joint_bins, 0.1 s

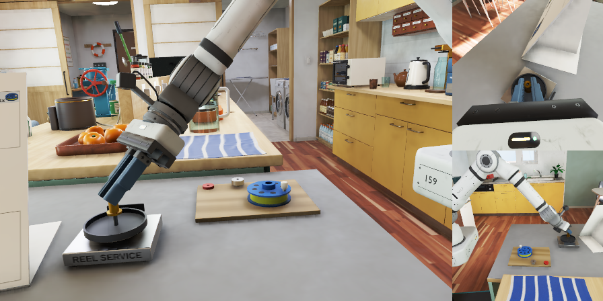R joints 8 43 97 -89 -25 -117, 768 1 85, 64 34 -69, 47 -88 0, 13. Torso joints 478. Base. Camera 685 478 255, -19 -95 -24, -98 20 -5

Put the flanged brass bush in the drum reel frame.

128 129 128 130 128 126 0 128 128 128 128
